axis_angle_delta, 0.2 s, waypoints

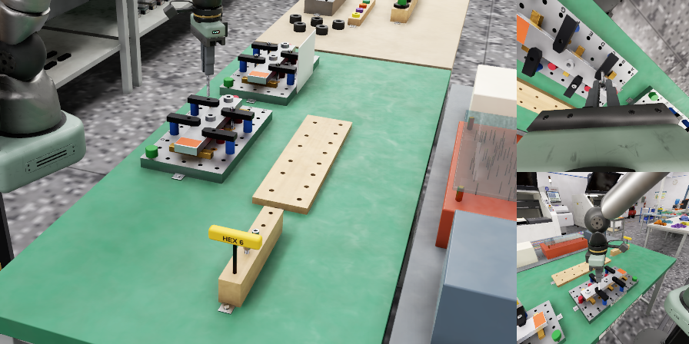R 400 -216 972, 0 0 -100, 46 89 0, 11. Base. Camera -693 -1235 1547, 68 53 -50, 63 -78 3

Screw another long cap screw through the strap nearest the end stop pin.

position: 0.1 -0.1 -0.3; rotation: -0.12 -0.28 -0.95 0.3; gripper: 0.0
base: 0.0 0.0 0.0
